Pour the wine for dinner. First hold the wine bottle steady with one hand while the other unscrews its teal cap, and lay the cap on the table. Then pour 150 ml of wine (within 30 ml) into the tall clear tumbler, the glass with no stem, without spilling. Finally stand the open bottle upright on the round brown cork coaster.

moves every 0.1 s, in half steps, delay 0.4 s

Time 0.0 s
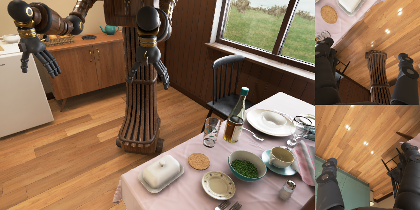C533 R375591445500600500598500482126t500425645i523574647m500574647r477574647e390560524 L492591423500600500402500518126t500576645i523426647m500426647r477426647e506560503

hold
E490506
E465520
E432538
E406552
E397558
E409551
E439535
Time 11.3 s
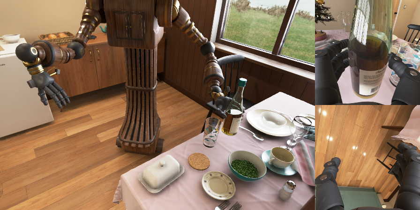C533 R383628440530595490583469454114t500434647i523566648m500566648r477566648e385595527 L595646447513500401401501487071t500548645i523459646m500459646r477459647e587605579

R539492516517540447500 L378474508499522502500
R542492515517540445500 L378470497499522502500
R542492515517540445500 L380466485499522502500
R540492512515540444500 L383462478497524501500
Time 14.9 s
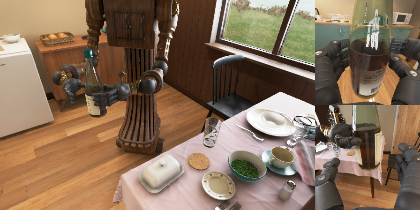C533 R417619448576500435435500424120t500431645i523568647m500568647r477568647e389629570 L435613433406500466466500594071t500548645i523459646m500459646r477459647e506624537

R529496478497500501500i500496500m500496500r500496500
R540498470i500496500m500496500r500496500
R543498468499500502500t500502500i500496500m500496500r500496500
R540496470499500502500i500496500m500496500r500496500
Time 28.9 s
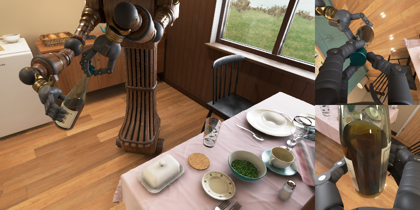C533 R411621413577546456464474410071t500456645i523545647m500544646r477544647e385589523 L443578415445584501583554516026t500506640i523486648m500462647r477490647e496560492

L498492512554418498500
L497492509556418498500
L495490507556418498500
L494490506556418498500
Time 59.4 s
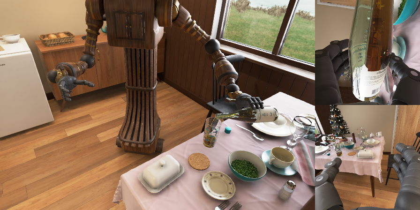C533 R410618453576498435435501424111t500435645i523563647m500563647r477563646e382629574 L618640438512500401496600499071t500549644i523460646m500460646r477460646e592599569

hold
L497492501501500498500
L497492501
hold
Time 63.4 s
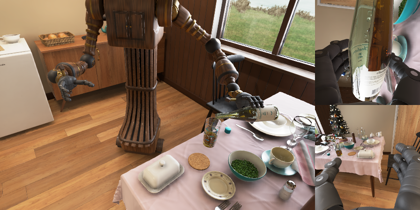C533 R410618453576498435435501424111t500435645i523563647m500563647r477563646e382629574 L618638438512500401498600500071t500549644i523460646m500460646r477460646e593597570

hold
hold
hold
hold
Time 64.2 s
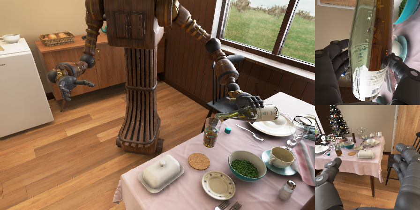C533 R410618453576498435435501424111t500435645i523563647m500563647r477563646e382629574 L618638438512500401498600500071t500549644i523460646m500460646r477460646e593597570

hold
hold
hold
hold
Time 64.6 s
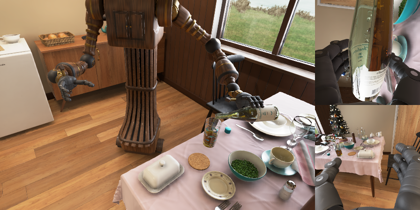C533 R410618453576498435435501424111t500435645i523563647m500563647r477563646e382629574 L618638438512500401498600500071t500549644i523460646m500460646r477460646e593597570

L499496502
L499498502499500502500
L499502502499500504500
L499508502497500508500
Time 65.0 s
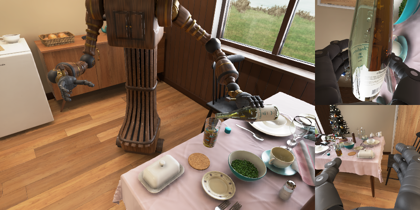C533 R410618453576498435435501424111t500435645i523563647m500563647r477563646e382629574 L618638438512500401498600500071t500549644i523460646m500460646r477460646e593597570

L499512502499500510500
L499514502498500512500
L497514501497500514500
L497514501498500512500
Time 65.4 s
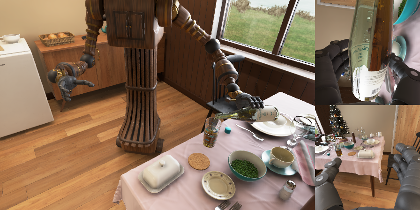C533 R410618453576498435435501424111t500435645i523563647m500563647r477563646e382629574 L618640438512500401495600499071t500549644i523460646m500460646r477460646e592599569

L496508501499500510500
L496502501499500508500
L497500501500500506500
L499498502499500504500
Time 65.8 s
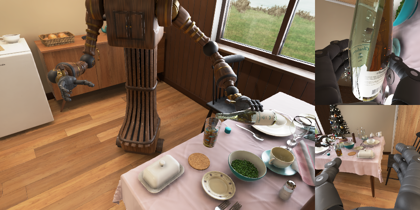C533 R410618453576498435435501424111t500435645i523563647m500563647r477563646e382629574 L618644438512500401486599498071t500549644i523460646m500460646r477460646e590602568

hold
hold
hold
hold
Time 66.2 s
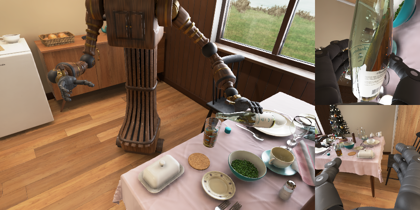C533 R410618453576498435435501424111t500435645i523563647m500563647r477563646e382629574 L617646438512500401480598498071t500549644i523460646m500460646r477460646e588604568

hold
hold
hold
hold
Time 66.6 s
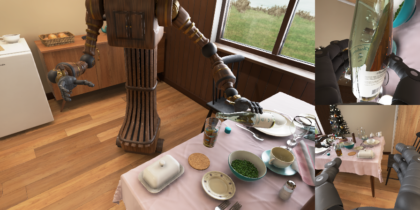C533 R410618453576498435435501424111t500435645i523563647m500563647r477563646e382629574 L617646438512500401480598497071t500549644i523460646m500460646r477460646e588604567

hold
hold
hold
hold
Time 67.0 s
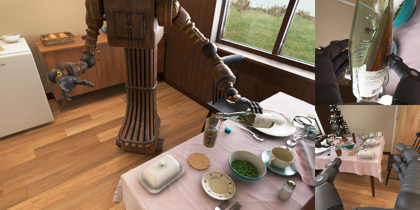C533 R410618453576498435435501424111t500435645i523563647m500563647r477563646e383629574 L618646438512500401480598497071t500549644i523460646m500460646r477460646e588604568

hold
hold
hold
hold
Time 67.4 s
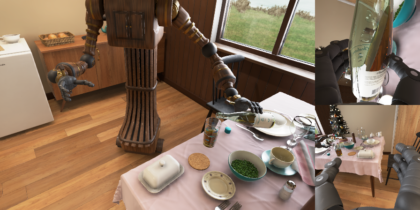C533 R410618453576498435435501424111t500435645i523563647m500563647r477563646e383629574 L618646438512500401480598497071t500549644i523460646m500460646r477460646e588604568

hold
hold
hold
hold
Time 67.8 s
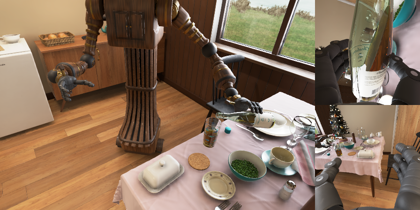C533 R410618453576498435435501424111t500435645i523563647m500563647r477563646e383629574 L618646438512500401480598497071t500549644i523460646m500460646r477460646e588604568

hold
hold
hold
hold
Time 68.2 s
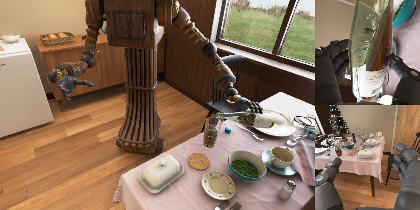C533 R410618453576498435435501424111t500435645i523563647m500563647r477563646e383629574 L618646438512500401480598497071t500549644i523460646m500460646r477460646e588604568

hold
hold
hold
hold
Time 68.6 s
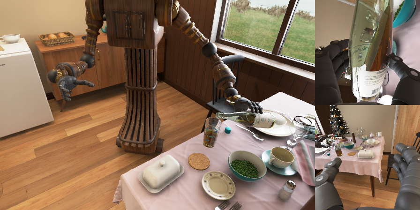C533 R410618453576498435435501424111t500435645i523563647m500563647r477563646e382629574 L618646438512500401480598497071t500549644i523460646m500460646r477460646e588604568

hold
hold
hold
hold
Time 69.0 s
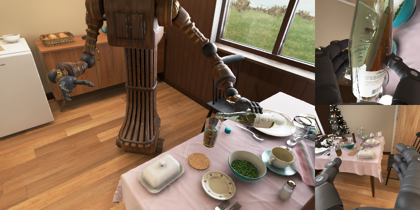C533 R410618453576498435435501424111t500435645i523563647m500563647r477563646e382629574 L618646438512500401480598497071t500549644i523460646m500460646r477460646e588604568

hold
hold
hold
hold
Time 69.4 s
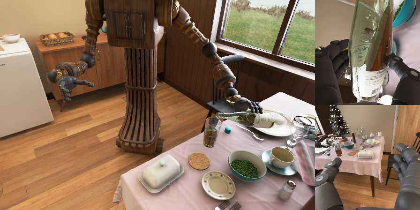C533 R410618453576498435435501424111t500435645i523563647m500563647r477563646e382629574 L618646438512500401480598497071t500549644i523460646m500460646r477460646e588604568

hold
hold
hold
hold
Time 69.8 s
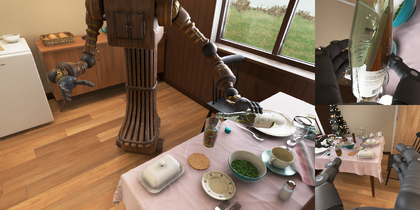C533 R410618453576498435435501424111t500435645i523563647m500563647r477563646e383629574 L618646438512500401480598497071t500549644i523460646m500460646r477460646e588604568

hold
hold
hold
hold
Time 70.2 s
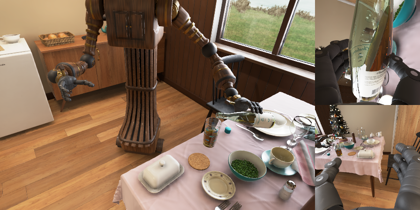C533 R410618453576498435435501424111t500435645i523563647m500563647r477563646e382629574 L618646438512500401480598497071t500549644i523460646m500460646r477460646e588604568

hold
hold
hold
hold
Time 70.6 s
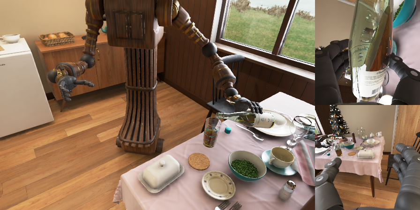C533 R410618453576498435435501424111t500435645i523563647m500563647r477563646e382629574 L618646438512500401480598497071t500549644i523460646m500460646r477460646e588604568

hold
hold
hold
hold
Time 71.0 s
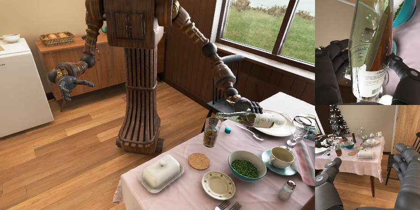C533 R410618453576498435435501424111t500435645i523563647m500563647r477563646e382629574 L618646438512500401480598497071t500549644i523460646m500460646r477460646e588604568

hold
hold
hold
hold
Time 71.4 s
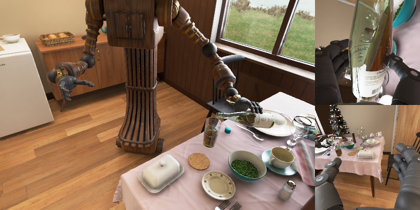C533 R410618453576498435435501424111t500435645i523563647m500563647r477563646e382629574 L618646438512500401480598497071t500549644i523460646m500460646r477460646e588604568

hold
hold
hold
hold
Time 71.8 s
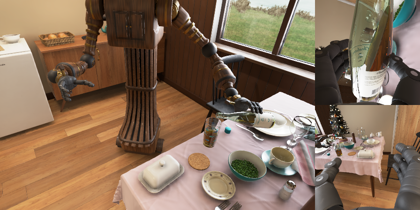C533 R410618453576498435435501424111t500435645i523563647m500563647r477563646e382629574 L618646438512500401480598497071t500549644i523460646m500460646r477460646e588604568

hold
hold
hold
hold
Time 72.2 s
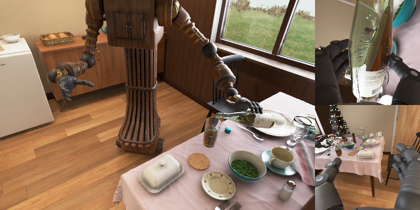C533 R410618453576498435435501424111t500435645i523563647m500563647r477563646e383629574 L618646438512500401480598497071t500549644i523460646m500460646r477460646e588604568

L496490499497498501500
L493486495496498505500
L485478488492498510500
L479468482488498515500
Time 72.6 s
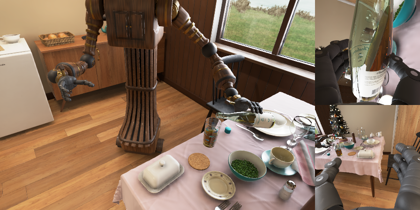C533 R410618453576498435435501424111t500435645i523563647m500563647r477563646e382629574 L618646438512500401480598497071t500549644i523460646m500460646r477460646e588604568

L469456472486498521500
L462448463484498526500
L451440457481498529500
L444436455481498531500
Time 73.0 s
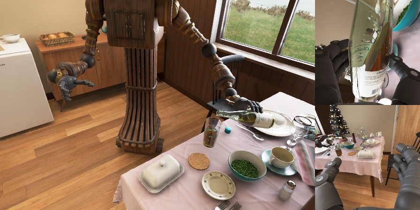C533 R410618453576498435435501424111t500435645i523563647m500563647r477563646e382629574 L615642435514495401472596491071t500549644i523460646m500460646r477460646e587605567

L438438453482498534500
L434442453481498536500
L430448456481498536500
L428454458482496534500
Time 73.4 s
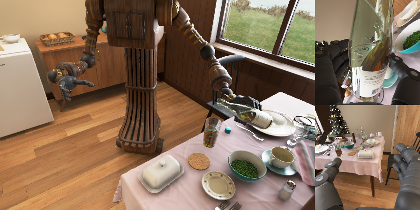C533 R410618453576498435435501424111t500435645i523563647m500563647r477563646e383629574 L607632427518487402454587480071t500549644i523460646m500460646r477460646e584607564

L427464460482494534500
L427474461482492534500
L426486463484490535500
L423494465488490534500
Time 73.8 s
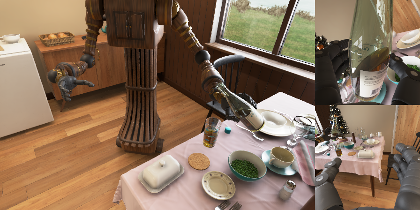C533 R410618453576498435435501424111t500435645i523563647m500563647r477563646e383629574 L592621417525479405433567468071t500549644i523460646m500460646r477460646e575613557

L420506468492488535500
L417520471494486536500
L413534476496486537500
L414546478498488535500
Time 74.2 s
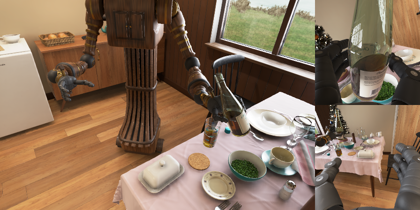C533 R410618453576498435435501424111t500435645i523563647m500563647r477563646e383629574 L574618407539476411420539454071t500549644i523460646m500460646r477460646e553622544

L430564488499490532500
L451576500501492528500
L478576507501494522500
R501496504 L499564510502496513500
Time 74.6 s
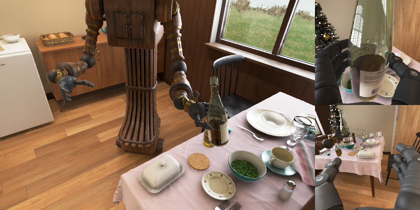C533 R409618453576498435435501424111t500435645i523563647m500563647r477563646e383629574 L556627401554487417418514445071t500548644i523460646m500460646r477460646e531624535

L504550508502498507500
L501538504
L499526502
L499520502
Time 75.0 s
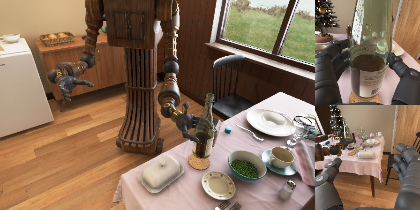C533 R409618453576498435435501424111t500435645i523563647m500563647r477563646e382629574 L550644401560497420420501440071t500548644i523460646m500460646r477460646e523622531

L501516503
L501510503
L499504502
L499500502
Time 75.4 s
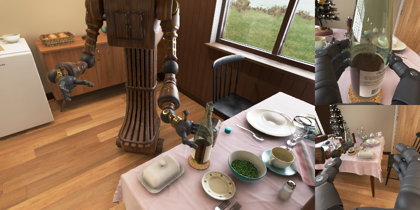C533 R409618453576498435435501424111t500435645i523563647m500563647r477563646e382629574 L550652402560498420420500440071t500548644i523460646m500460646r477460646e522620528

L499498502
R499498502
hold
hold
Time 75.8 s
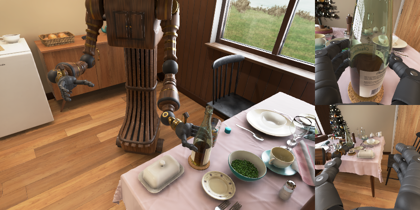C533 R409618453576498435435501424111t500435645i523563647m500563647r477563646e382629574 L550654402560498420420500440071t500548644i523460646m500460646r477460646e521619526

Lt500479498i500510499m500510499r500510499
Lt500501500i500501500m500501500r500501500
Lt500502500i500499500m500499500r500499500
Lt500502500i500498500m500498500r500498500
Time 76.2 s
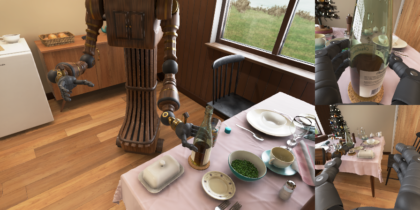C533 R409618453576498435435501424111t500435645i523563647m500563647r477563646e382629574 L550654402560498420420500440071t500548644i523460646m500460646r477460646e521619526

Lt500503500i500496500m500496500r500496500
Lt500506500i500490500m500490500r500489500
Lt500512500i500485500m500485500r500485500
Lt500508500
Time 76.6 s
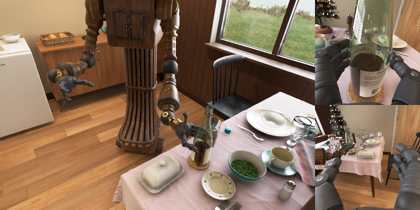C533 R409618453576498435435501424111t500435645i523563647m500563647r477563646e382629574 L550654402560498420420500440076t500551644i523458646m500458646r477458646e521619526

Lt500504500i500493500
hold
hold
hold
